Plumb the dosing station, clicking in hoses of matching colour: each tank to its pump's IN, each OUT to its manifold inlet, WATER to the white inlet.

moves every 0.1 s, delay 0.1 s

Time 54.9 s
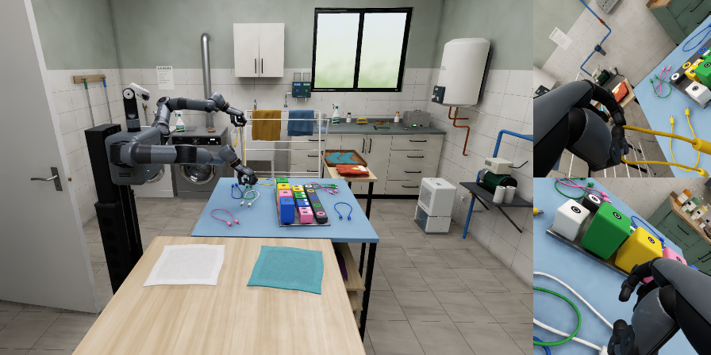C520 R470662658500600500599500484013t517526608i526567609m506544575r487540567e410594578 L455594735520597514402520505000t518451606i525438608m506455563r486458556e335562757

R492505503500486500500e499496489
R488506505501481500500
R486508505501478500500
R485509505500475500500
R485510505500475500500
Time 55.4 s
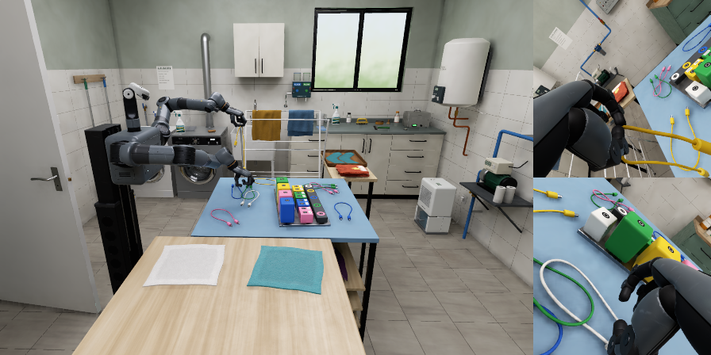C520 R465665660500600500599500512013t517526608i526567609m506544575r487540567e409594572 L455594735520597514402520505000t518451606i525438608m506455563r486458556e335562757

R486509506500475500500e497501488
R486509506501476500500e498498489
R487508505501478500500
R489506504500483500500
R493504502500489500500
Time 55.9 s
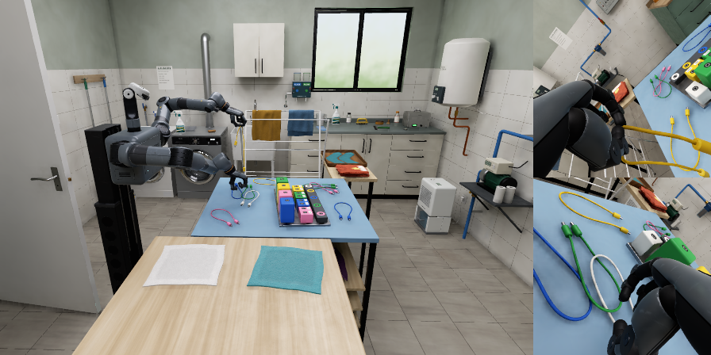C520 R457670663500600500583500555013t517526608i526567609m506544575r487540567e408594566 L455594735520597514402520505000t518451606i525438608m506455563r486458556e335562757

R497502501500494500500
hold
hold
hold
hold
